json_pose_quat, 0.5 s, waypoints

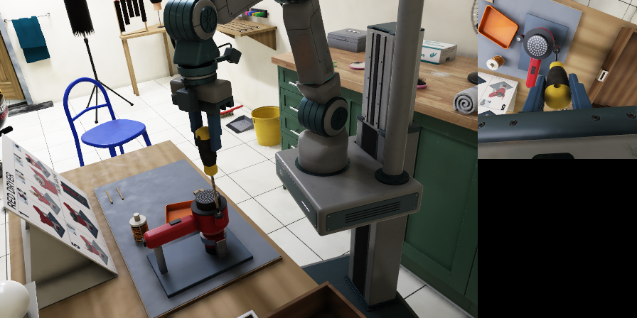R 432 282 328, 1 0 -100, -60 80 -1, 32. Base. Camera 514 949 647, -18 -86 -48, -96 25 -9
{"arm": {"position": [0.432, 0.282, 0.328], "rotation": [0.003, -0.315, 0.949, -0.004], "gripper": 0.032}, "base": [0.000, 0.000, 0.000]}

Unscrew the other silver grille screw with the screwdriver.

{"arm": {"position": [0.427, 0.280, 0.324], "rotation": [-0.004, -0.804, 0.594, -0.003], "gripper": 0.023}}
